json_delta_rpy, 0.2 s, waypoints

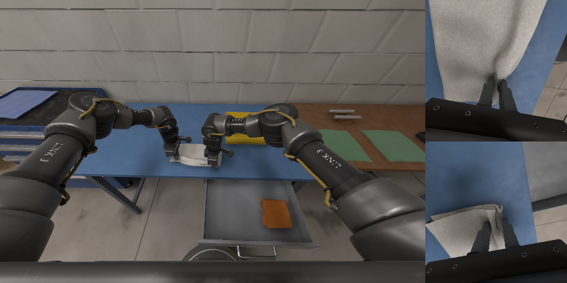R 560 -7 863, 8 -1 -100, -99 10 -8, 23. L 600 201 863, 0 -1 -100, -99 10 0, 13. Base. Head 0 48. Camera 128 -1 1515, 67 0 -74, 0 -100 0

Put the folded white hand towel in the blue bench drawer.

{"right": {"position": {"x": 3.5, "y": -0.1, "z": -1.2}, "rotation": {"roll": 0.5, "pitch": 1.5, "yaw": 0.0}, "grip": 0.12}, "left": {"position": {"x": -0.8, "y": 1.9, "z": -4.4}, "rotation": {"roll": 0.1, "pitch": 0.4, "yaw": 0.1}, "grip": 0.06}}
